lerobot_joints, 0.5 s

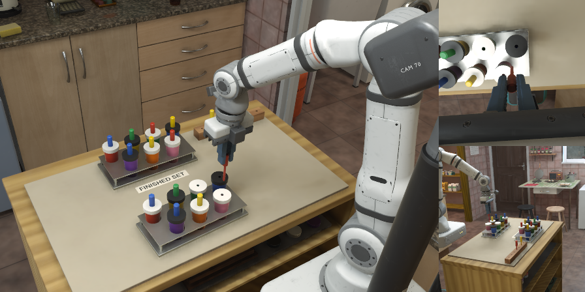R joints -17 4 123 -1 50 16, 438 113 1090, 5 0 -100, 4 -100 0, 13. Torso joints 539. Base. Camera -305 631 1815, 66 -44 -61, -53 -85 5
{"j1.pos": -17.2, "j2.pos": 4.0, "j3.pos": 123.1, "j4.pos": -1.3, "j5.pos": 50.1, "j6.pos": 15.6, "grip.pos": 11, "t1.pos": 539.1, "forward.pos": 0.0, "left.pos": 0.0, "turn_left.pos": 0.0}

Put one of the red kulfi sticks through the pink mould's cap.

{"j1.pos": -20.6, "j2.pos": 2.5, "j3.pos": 125.3, "j4.pos": -1.0, "j5.pos": 49.2, "j6.pos": 18.9, "grip.pos": 0, "t1.pos": 539.1, "forward.pos": 0.0, "left.pos": 0.0, "turn_left.pos": 0.0}
